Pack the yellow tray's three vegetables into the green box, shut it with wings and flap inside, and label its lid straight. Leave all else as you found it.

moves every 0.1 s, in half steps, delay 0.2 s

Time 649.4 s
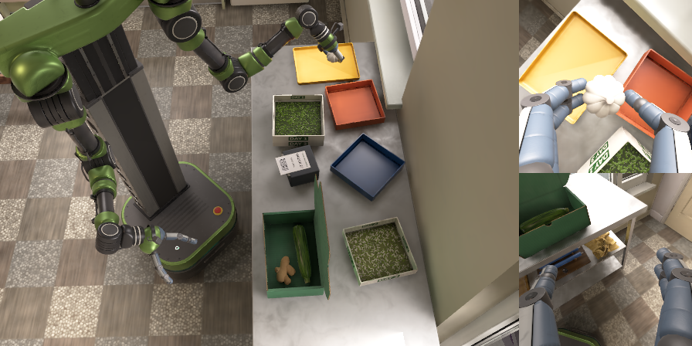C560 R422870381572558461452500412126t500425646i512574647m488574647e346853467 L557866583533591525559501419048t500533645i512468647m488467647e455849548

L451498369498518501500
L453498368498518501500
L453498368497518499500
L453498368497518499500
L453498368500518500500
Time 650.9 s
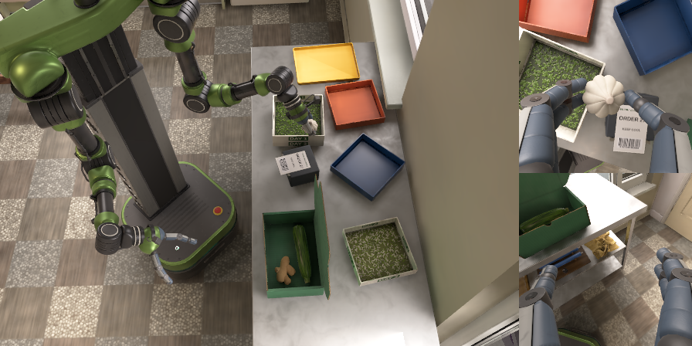C560 R422870381572558461452500412126t500425646i512574647m488574647e346853467 L528865496540591510524500403048t500533645i512468647m488467647e430854534

L453498368498518501500
L454498370498518501500
L454498370498518501500
L455498369497518499500
L455502367498520501500
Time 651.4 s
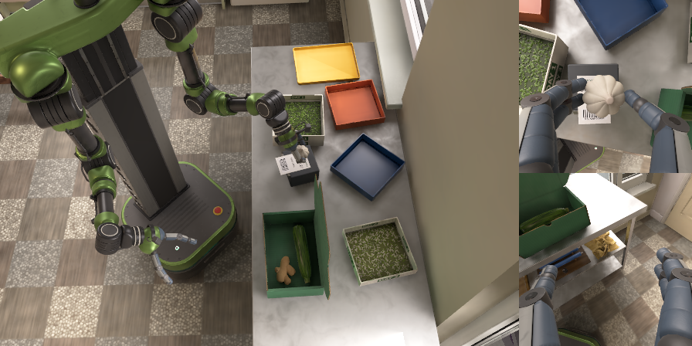C560 R422870381572558461452500412126t500425646i512574647m488574647e346853467 L520865471540591505513500401048t500533645i512468647m488467647e433854530

L461504367500520500500
L465506365500518500500
L469510365498518501500
L472512366498518501500
L473518370497518499500
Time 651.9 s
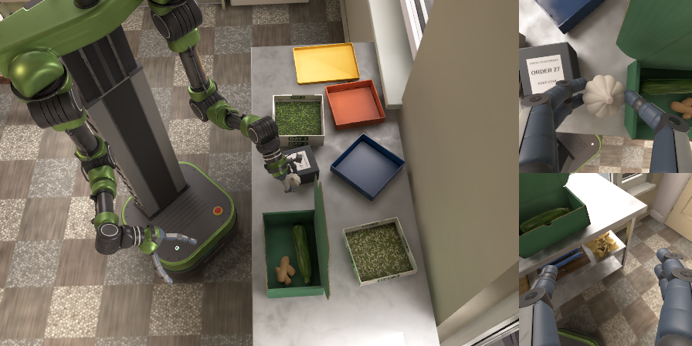C560 R422870381572558461452500412126t500425646i512574647m488574647e346853468 L511867440541591500498501400048t500533645i512468647m488467647e440852519

L476526376497518499500
L477538388498516501500
L481552404498516501500
L482566427498512501500
L485578450498510501500
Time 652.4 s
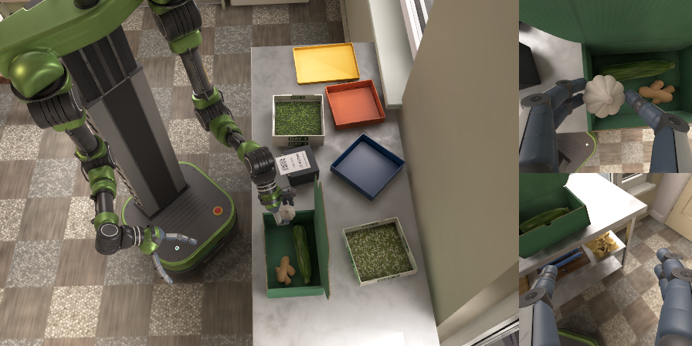C560 R422870380572558461452500412126t500425646i512574647m488574647e346853468 L507872416540591495487500401048t500533645i512468647m488467647e444848506

L488586471
L488590488
L490588498
L492582501
L494568502
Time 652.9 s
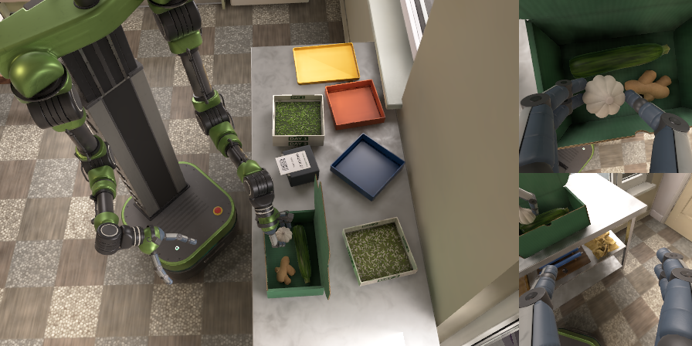C560 R421870380572558461452500412126t500425646i512574647m488574647e346853468 L504891407540592493482500402048t500533645i512468647m488467647e444848504

L496552502
L496536502
L498522501
L499512503
hold
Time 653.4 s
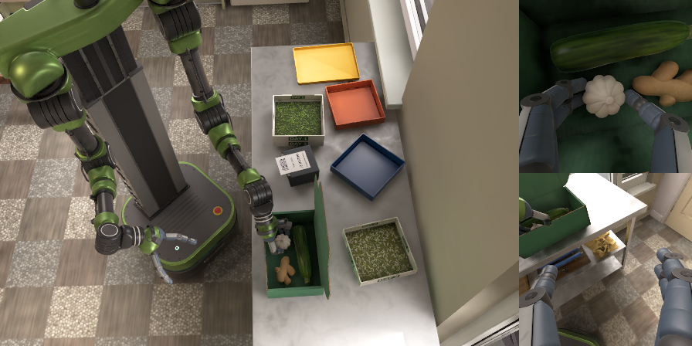C560 R422870380572558461452500412126t500425646i512574647m488574647e346853468 L503902407540592493482500402048t500533645i512468647m488467647e443848505

hold
Lt500490499i500509498m500510498
hold
hold
hold
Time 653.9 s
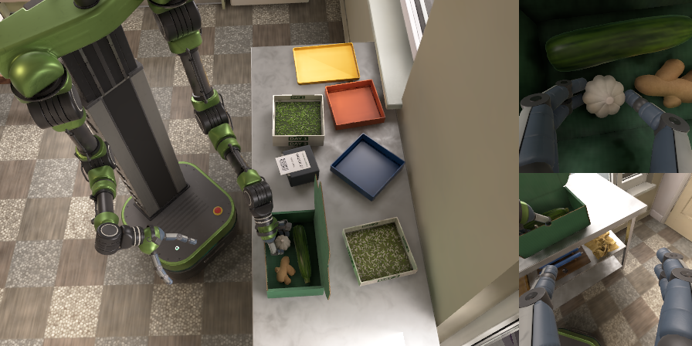C560 R422870380572558461452500412126t500425646i512574647m488574647e346853468 L503903407540591492482500402048t500533645i512469646m488467647e443848505

hold
L499498503
L500498504
hold
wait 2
R506496493499500498500t500504500i500496500m500496500 Lt500492499i500506499m500507499
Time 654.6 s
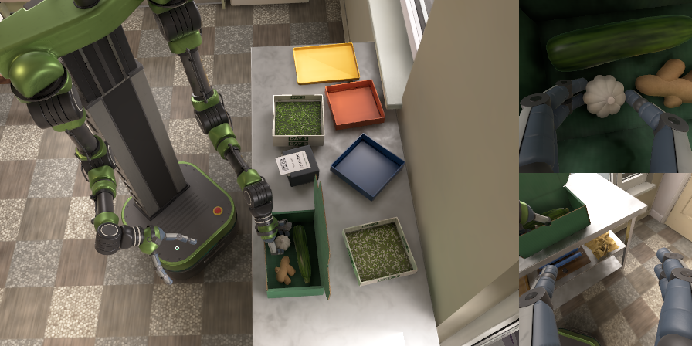C560 R422870380572558461452500412126t500425646i512574647m488574647e346853468 L503903407540591492482500402048t500533646i512469646m488467646e443848505

R515494483498500494500t500512500i500488500m500488500 L500496500t500497500i500502500m500502500
R529488466493500490500 L500492500t500501500i500499500m500499500
R543484452491500484500t500511499i500490499m500490499 L500482500t500502500i500498500m500498500
R552480443489500483500t500511499i500490499m500490499 L501462502t500503500i500497500m500497500
R553480441490500482500t500511500i500489500m500489500 L503438503t500504500i500496500m500496500
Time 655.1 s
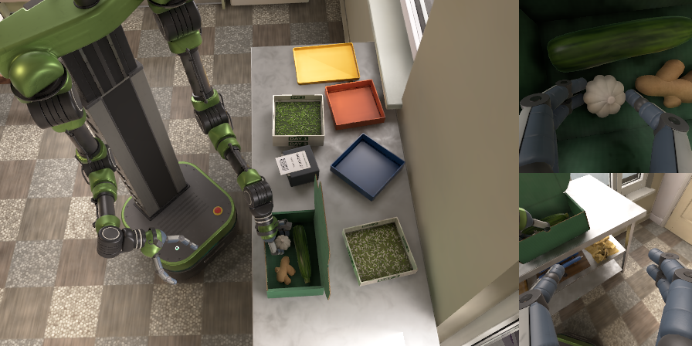C560 R426868376575553460452500412107t500437646i512561647m488561647e348854463 L503902407540592493482500402051t500535646i512467647m488466647e443848505

R543484452491500484500t500512500i500488500m500488500 L504414505499502498500t500507500i500492500m500494500
R531488465493500488500t500513500i500487500m500487500 L504396505498504496500
R518492481t500506500i500495500m500495500 L494392511495510493500
R508494492t500510500i500493500m500493500 L479398517491518489500m500498500
Rt500503500i500497500m500497500 L464412524487526484500
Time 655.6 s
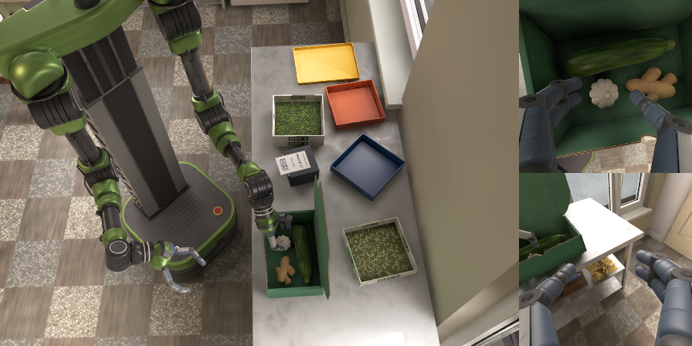C560 R434865366579543457452500412073t500455645i512545646m488545646e351854454 L504885408541591490479499402065t500542646i512460647m488460647e443848505

Rt500510499i500492500m500492500 L454424526485532480500
Rt500522496i500481498m500481498 L462438529483534479500
Rt500505500i500496500m500496500 L474452531483536479500
Rt500493501i500503500m500503500 L492470534483536479500
L508482535483538479500
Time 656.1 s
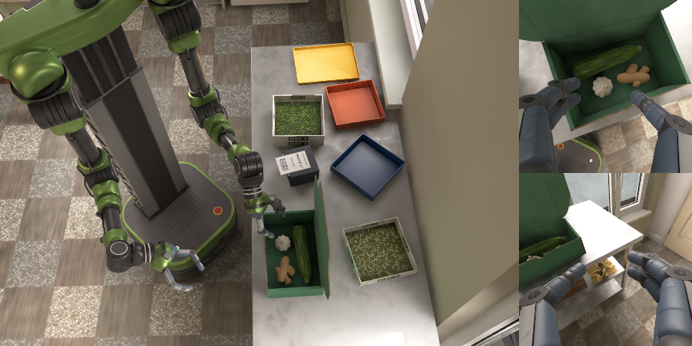C560 R435865365580542457452500412045t500470644i512533646m488533646e351854454 L497869413549581469456492411066t500542646i512459646m488459647e437852516

L517492536482538477500
L522494536482536477500
L524494536482536477500
L524494536482536477500
L524496536482538477500
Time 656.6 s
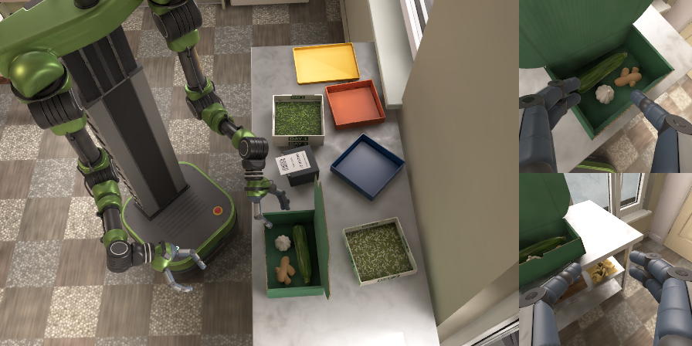C560 R435865365580542457452500412063t500459646i512539646m488539646e351854454 L500867419549570448434491425066t500542646i512459646m488459647e433854527

L524496536482536477500
L525496537482536477500
L524496536482536477500
L526496535483536479500
L524494531483534479500
